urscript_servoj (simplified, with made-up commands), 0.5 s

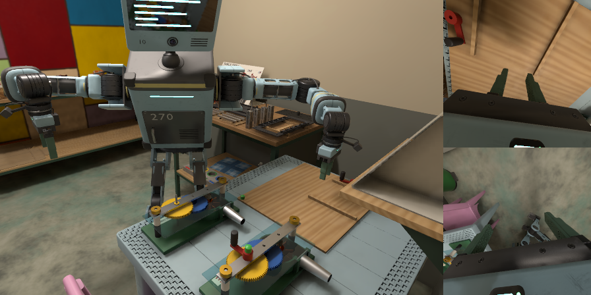R joints 142 81 -99 125 -81 97 -82, 393 -389 932, 1 0 -100, -81 -58 -1, 110. L joints 122 92 -99 99 89 -82 -129, 397 578 814, -1 -1 -100, 70 -71 0, 38. Torso joints 339. Base. Camera 1263 96 1308, -91 9 -40, 9 100 2
right: servoj([2.4827, 1.4209, -1.7248, 2.1764, -1.4199, 1.6986, -1.4303])
right: rq_move(0)
left: servoj([2.1354, 1.6094, -1.7265, 1.7270, 1.5557, -1.4324, -2.2477])
left: rq_move(166)
set_torso([0.339])
set_base([0.000, 0.000, 0.0000])

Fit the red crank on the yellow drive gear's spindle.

right: servoj([2.4916, 1.4198, -1.7174, 2.1752, -1.4121, 1.7086, -1.4289])
left: servoj([2.1607, 1.6709, -1.7892, 1.4023, 1.5979, -1.3879, -2.4075])
set_torso([0.335])
set_base([0.000, 0.000, 0.0003])
